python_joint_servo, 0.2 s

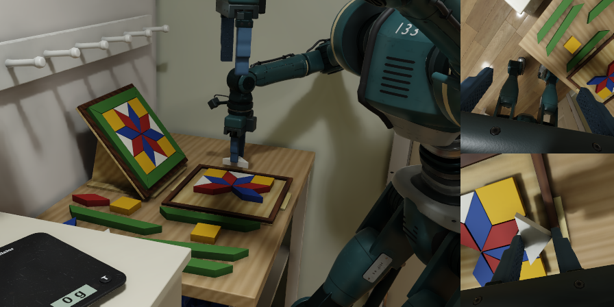R joints -33 69 15 119 65 -82 53, 292 -428 69, 1 -1 -100, -52 -86 0, 37. L joints 121 20 -93 91 119 -97 72, 415 38 414, 0 0 -100, 0 -100 0, 110. Torso joints 390. Base. Camera 597 877 567, -20 -92 -35, -98 20 4
right.servo_j([-0.569, 1.202, 0.265, 2.075, 1.128, -1.439, 0.925])
right.gripper.move(0.037)
left.servo_j([2.107, 0.345, -1.622, 1.585, 2.078, -1.693, 1.259])
left.gripper.move(0.110)
torso.move(0.390)
base.move(0.000, 0.000, 0.000)

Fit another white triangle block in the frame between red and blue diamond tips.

right.servo_j([-0.525, 1.259, 0.167, 2.126, 1.140, -1.400, 0.756])
right.gripper.move(0.033)
